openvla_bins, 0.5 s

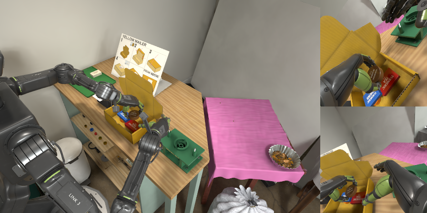R -36 67 981, -43 -12 90, 87 -33 37, 96, tips 15 -12 123, 21 106 124, 4 106 125, -13 107 122, -28 104 102. L -136 42 1118, 6 68 73, -91 34 -24, 51, tips 15 -14 124, 24 -79 125, 6 -80 125, -10 -43 56, -22 -42 51. Base. Camera 883, 0 -75 -67

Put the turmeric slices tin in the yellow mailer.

128 128 128 128 128 128 255 128 128 128 128 128 128 128 128 128 128 128 128 128 128 128 127 162 158 128 128 129 97 128 128 128 128 128 128 128 128 128 128 128 128 128 128 128 128 128 128
